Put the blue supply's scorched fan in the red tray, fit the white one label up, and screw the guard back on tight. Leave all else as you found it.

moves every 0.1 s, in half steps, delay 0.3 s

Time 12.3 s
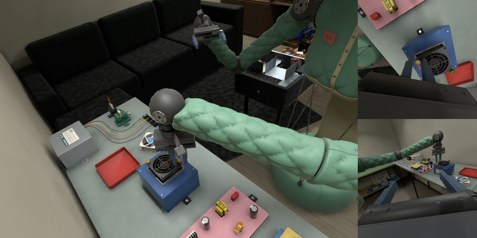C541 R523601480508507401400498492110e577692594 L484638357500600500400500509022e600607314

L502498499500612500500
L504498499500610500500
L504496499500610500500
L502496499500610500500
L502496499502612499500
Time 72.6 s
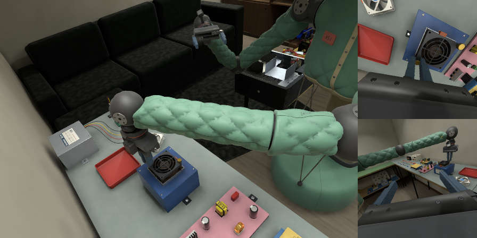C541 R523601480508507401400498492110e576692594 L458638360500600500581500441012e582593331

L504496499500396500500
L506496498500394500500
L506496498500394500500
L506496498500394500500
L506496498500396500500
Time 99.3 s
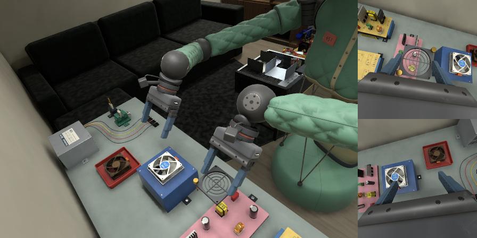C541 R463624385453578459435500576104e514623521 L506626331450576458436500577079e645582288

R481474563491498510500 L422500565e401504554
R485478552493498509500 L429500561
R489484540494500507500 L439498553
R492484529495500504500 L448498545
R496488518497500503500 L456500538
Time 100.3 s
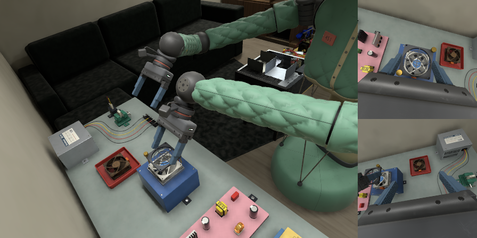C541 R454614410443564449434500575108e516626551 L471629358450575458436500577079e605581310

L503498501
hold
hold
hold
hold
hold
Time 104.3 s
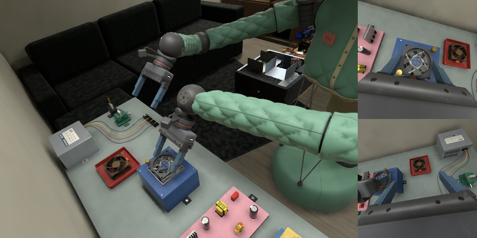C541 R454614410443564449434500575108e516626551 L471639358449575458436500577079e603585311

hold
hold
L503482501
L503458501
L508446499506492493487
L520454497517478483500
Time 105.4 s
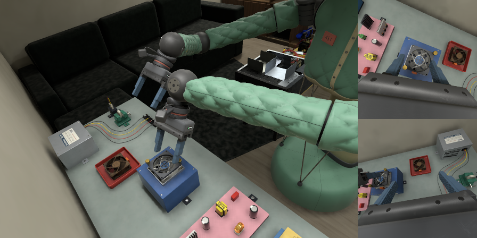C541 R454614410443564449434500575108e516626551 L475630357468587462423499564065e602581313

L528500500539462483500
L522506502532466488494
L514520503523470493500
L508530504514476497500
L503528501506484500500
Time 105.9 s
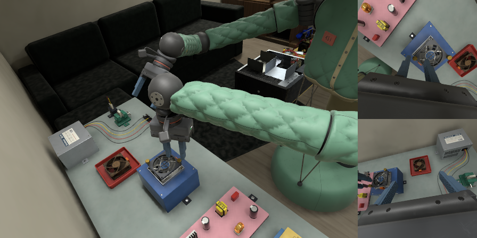C541 R454614410443564449434500575108e516626551 L482631357496599488406500533035e600586313

L503522501502490499500
hold
hold
hold
hold
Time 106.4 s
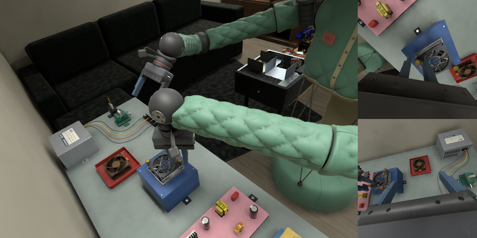C541 R454614410443564449434500575108e516626551 L483638357500600501401500514029e602592311

L503496501498500501471
hold
hold
hold
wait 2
L503496501500508500500
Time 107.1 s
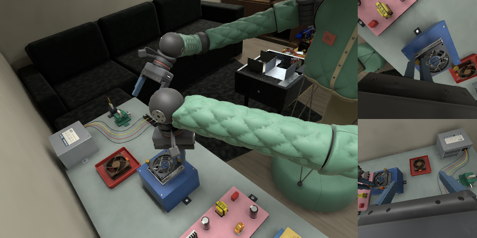C541 R454614410443564449434500575108e516626551 L483638357500600500401500513013e602592312

L503496501500544500500
L503496501500584500500
L503496501500604500500
L503496501500608500500
L503496501500608500500
L503496501500608500500e485500512
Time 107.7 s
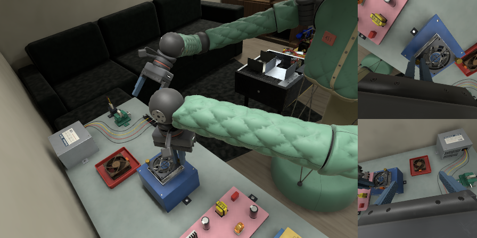C541 R454614410443564449434500575108e516626551 L483638357500600500410500543012e602592311

L503496501500608500500
L503496501500608500500
L503496501500608500500
L503496501498608501500
L503496501498608501500
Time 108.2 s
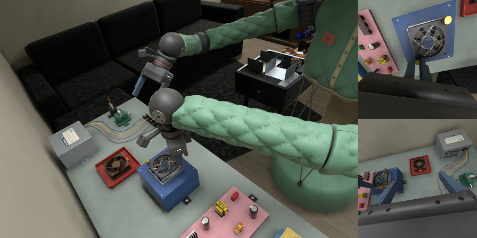C541 R454614410443564449434500575108e516626551 L483638357500600500487500599012e602592311

L503496501500610500500
L503496501500606500500
L503496501498606501500
L503496501500606500500
L503496501500608500500e485502512
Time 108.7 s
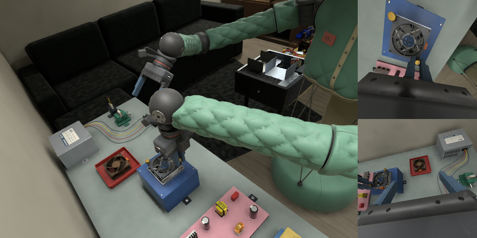C541 R454614410443564449434500575108e516626551 L483638357500600500576500565012e602592311

L503496501498610501500
L503496501498608501500
L503496501500608500500
L503496501500608500500
L503496501500606500500
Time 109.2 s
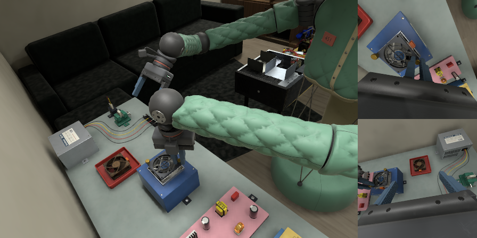C541 R454614410443564449434500575108e516626551 L483638357500600500596500473012e602592311

L503496501500606500500
L503496501498606501500e485500512
L503496501498602501510
L503496501500564500500
L503496501500524500500
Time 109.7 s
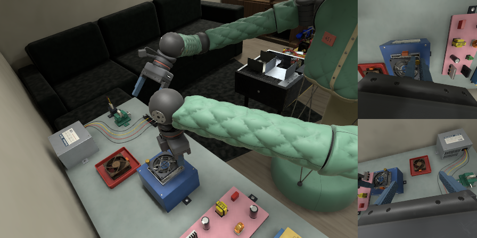C541 R454614410443564449434500575108e516626551 L483638357500600500530500405012e602593311

hold
hold
hold
hold
hold
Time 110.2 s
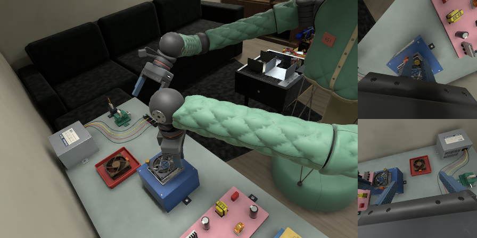C541 R454614410443564449434500575108e516627550 L484638357500600500482500402022e602592311

L501498504
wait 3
L501496502500456500500
L501496502500410500500
L503498501500390500500
L503498501500390500500
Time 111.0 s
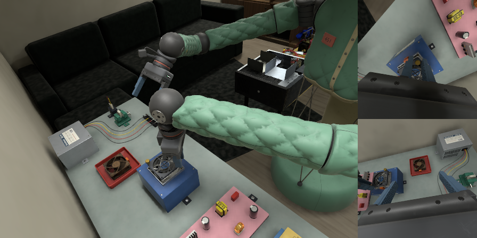C541 R454614410443564449434500575108e516627550 L483638358500600500482500402022e602592311

L503496501500390500500
L501496502500388500500
L501496502500388500500e489502511
L503496501500388500500
L503494501500388500500
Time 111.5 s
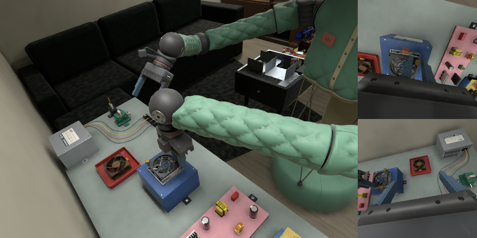C541 R454614410443564449434500575108e516627550 L483638358500600500560500420022e602592312

L503498501500388500500
L501498502501390502500
L501498502501390502500
L503496501500390500500
L503496501500388500500e483498513
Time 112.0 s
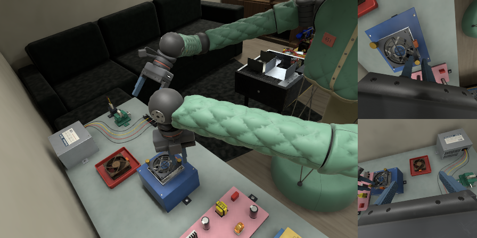C541 R454614410443564449434500575108e516627550 L483638358500600500598500520022e602592312

L501496502500390500500
L503496501500388500500
L503496501500388500500
L503496501500390500500
L501496502500392500500
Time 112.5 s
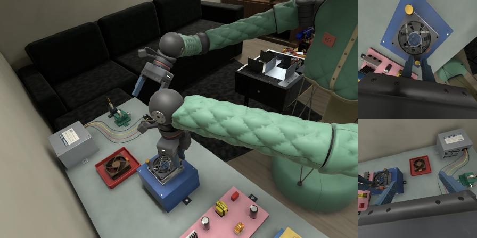C541 R454614410443564449434500575108e516627550 L483638358500600500534500594022e602591312

L501498502500388500500
L503498501500390500500
L503496501500390500500
L503496501500388500500
L501496504500390500500e487502511
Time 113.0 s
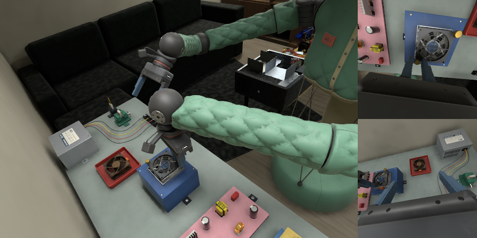C541 R454614410443564449434500575108e516627550 L483638358500600500437500578022e602591312

L503498501500388500500
L503496501500388500500
L503496501500388500500
L501496502500396500500
L501496502500436500500
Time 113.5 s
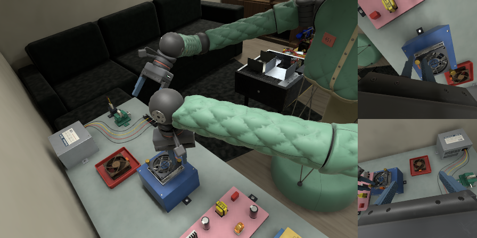C541 R454614410443564449434500575108e516627550 L483638358500600500401500488022e602591312

L503496501500476500500
L503496501
L503498501500500500478
hold
hold
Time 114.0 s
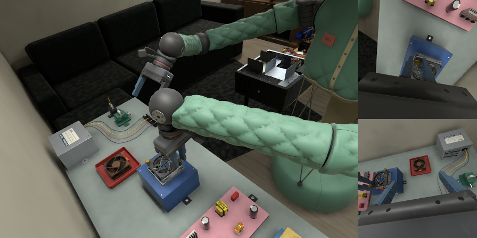C541 R454614410443564449434500575108e516627550 L483638357500600500432500426022e602591312

L501496502
L501496502500508500500
L501496502500546500500
L501496502500586500500e487502511
L501496502500608500500
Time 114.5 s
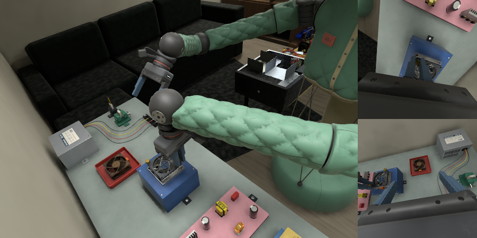C541 R454614410443564449434500575108e516627550 L483638357500600500432500426012e602591312

L501496502500610500500
L501496502500610500500
L501496504500612500500
L501496504500614500500
L501496504500612500500
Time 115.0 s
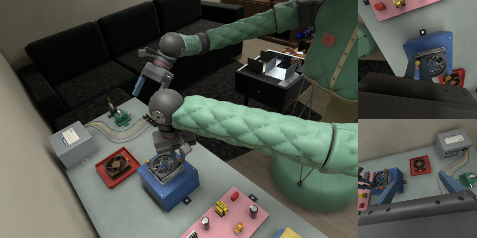C541 R454614410443564449434500575108e516627550 L483638357500600500401500490012e602591312

L503496503500612500500
L503496503500612500500e485502512
L503496501500610500500
L503496503500610500500
L503496501500612500500
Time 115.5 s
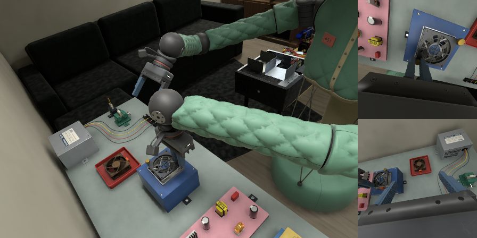C541 R454614410443564449434500575108e516627550 L483638357500600500440500580012e602592312

L501496504500612500500
L503496501500612500500
L503496501500608500500
L503496501500610500500e486504509
L503496501500612500500
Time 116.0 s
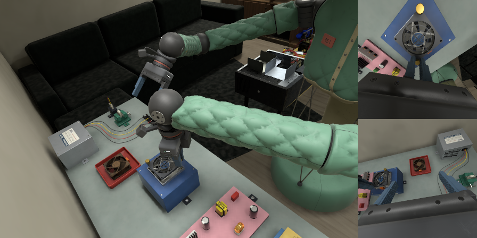C541 R454614410443564449434500575108e516627550 L483638357500600500528500596012e602592312

L503496501500614500500
L501496502500612500500
L501496502500612500500
L501496502500610500500
L503496501500612500500
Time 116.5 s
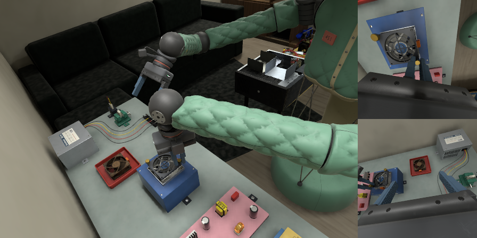C541 R454614410443564449434500575108e517626551 L483638357500600500598500518012e602592312

L503496501500610500500
L503496501500612500500
L501496502500612500500
L501496502500610500500
L501496502500602500510
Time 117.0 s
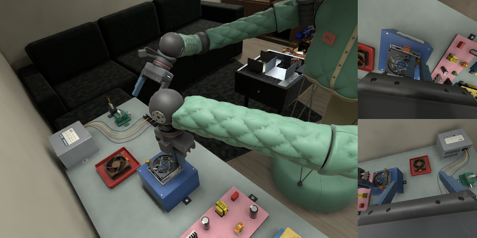C541 R454614410443564449434500575108e516626551 L483638357500600500567500425012e602592312

L501496502500568500500
hold
L503496501500504500500
hold
hold
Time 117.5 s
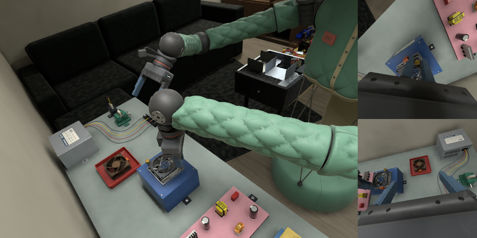C541 R454614410443564449434500575108e516626551 L483638357500600500484500401022e602593312

hold
L501498502500454500500
L501498502500408500500
L503498503500388500500
L503496503500390500500
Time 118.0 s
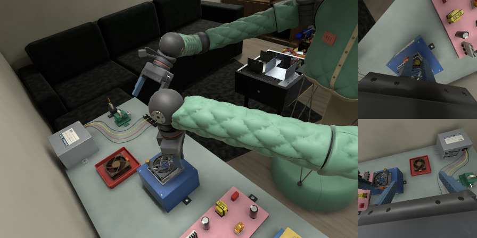C541 R454614410443564449434500575108e516626551 L483638357500600500482500402022e602593312

L503496501500388500500
L501496502500388500500
L501498502500390500500
L503496501500388500500
L503496501500390500500e488504509
